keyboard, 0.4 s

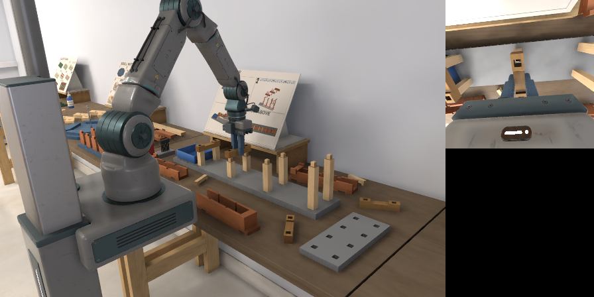R 33 437 1276, 0 100 0, 65 0 -76, 21. Base. Camera 548, -2 32 95, 100 5 0

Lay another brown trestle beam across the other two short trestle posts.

> f11 x11
